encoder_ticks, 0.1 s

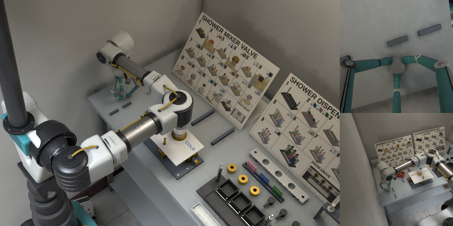R joints 94 8 -92 105 89 -88 -31, 486 142 15, 0 0 -100, -62 78 0, 21, tips 0 -16 198, 16 9 199, -14 9 199. Torso joints 288. Camera -202 -833 1417, 43 44 -79, 75 -66 4
3121,2136,998,3247,3055,1046,1699,21,0,-16,198,16,9,199,-14,9,199,288

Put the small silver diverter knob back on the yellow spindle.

3121,2136,998,3247,3055,1046,1699,6,0,1,193,-8,-4,189,9,-5,189,288
